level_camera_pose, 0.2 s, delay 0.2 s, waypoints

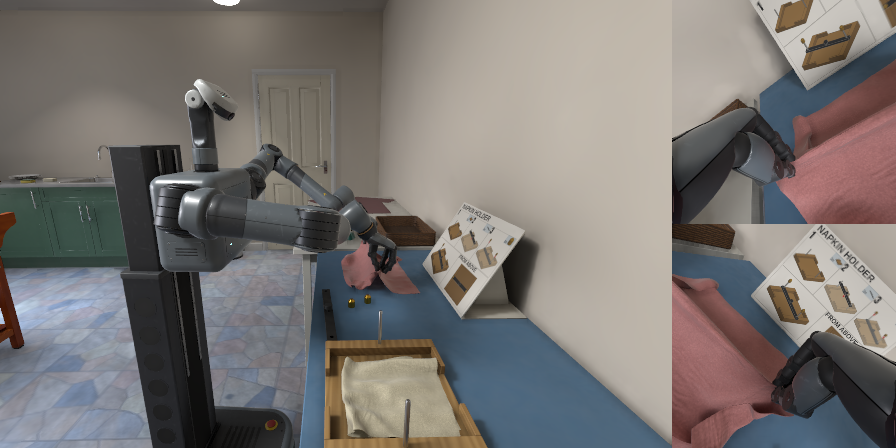R 154 415 1030, 0 100 0, 97 0 23, 0, tips 17 31 123, 23 46 123, 6 47 125, -13 48 121. L 136 416 1335, 0 100 0, -99 0 -16, 0, tips 15 -34 125, 24 -48 124, 6 -49 125, -13 -48 121. Base. Camera 502, 0 25 97, 100 0 0
R539604508500600500597500523000t500500500i500500500m500500500r500500500 L534604584500600500401500484000t500500500i500500500m500500500r500500500 B500500500

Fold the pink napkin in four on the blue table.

R538598507500600500597500523000t504530488i499484492m500491495 L535598584501600500401501484000t506461482i498518491m500510494
